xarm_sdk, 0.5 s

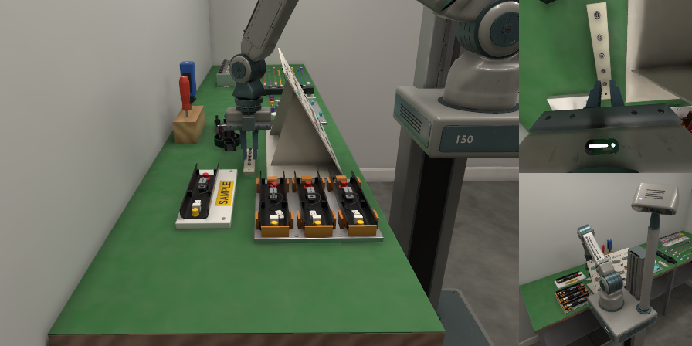R -44 -513 42, 0 0 -100, -1 100 0, 15. Base. Camera 995 -457 446, -91 -3 -40, -2 100 -1
arm.set_servo_cartesian([-44.2, -512.9, 42.0, 180.0, 0.0, -179.3])
arm.set_gripper_position(116)
base.move(0.0, 0.0, 0.0)

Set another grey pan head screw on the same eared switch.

arm.set_servo_cartesian([-43.9, -514.3, 25.0, 180.3, 0.0, -178.8])
arm.set_gripper_position(120)
